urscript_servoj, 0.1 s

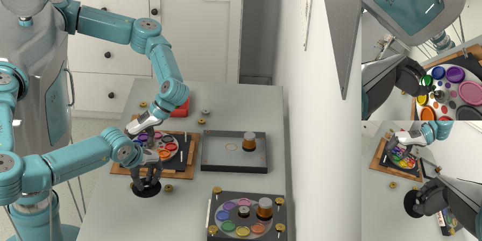R joints 82 74 -82 120 88 -48 -11, 445 -248 93, 0 0 -100, 58 81 0, 22, tips 15 29 124, 24 65 125, 6 66 125. L joints 87 6 -94 75 118 -80 -92, 389 -36 42, -2 -1 -100, 91 41 -2, 30, tips 15 -24 125, 24 -70 126, 7 -68 125. Torso joints 269. Base. Camera 690 -1465 1150, -10 82 -57, 99 12 -1
servoj([1.4255, 1.2848, -1.4310, 2.0946, 1.5288, -0.8433, -0.1849]) # right
rq_move(198) # right
set_thumb([0.015, 0.029, 0.124]) # right
set_index([0.024, 0.065, 0.125]) # right
set_middle([0.006, 0.066, 0.125]) # right
servoj([1.5186, 0.1054, -1.6466, 1.3038, 2.0658, -1.4035, -1.6068]) # left
rq_move(175) # left
set_thumb([0.015, -0.024, 0.125]) # left
set_index([0.024, -0.070, 0.126]) # left
set_middle([0.007, -0.068, 0.125]) # left
set_torso([0.269])
set_base([0.000, 0.000, 0.0000])

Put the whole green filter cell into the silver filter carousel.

rq_move(236) # right
set_thumb([0.016, 0.033, 0.123]) # right
set_index([0.024, 0.061, 0.125]) # right
set_middle([0.006, 0.065, 0.125]) # right
servoj([1.5239, 0.1045, -1.6538, 1.3165, 2.0517, -1.3932, -1.5835]) # left
rq_move(214) # left
set_thumb([0.016, -0.027, 0.124]) # left
set_index([0.024, -0.067, 0.125]) # left
set_middle([0.007, -0.067, 0.124]) # left
